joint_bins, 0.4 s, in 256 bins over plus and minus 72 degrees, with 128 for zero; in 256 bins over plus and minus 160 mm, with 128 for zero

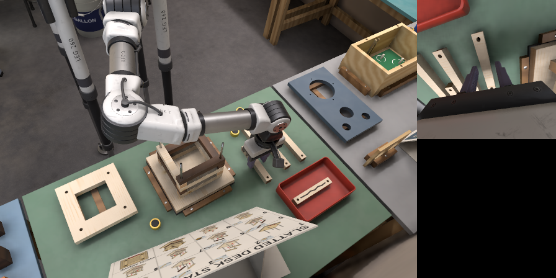R joints 31 88 -102 106 -95 79 78, 687 180 28, 0 0 -100, -5 -100 0, 38. Torso joints 663. Base. Camera 980 -242 841, -45 34 -83, 53 84 6

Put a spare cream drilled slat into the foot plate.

128 127 127 127 127 127 128 1 128 128 128 128
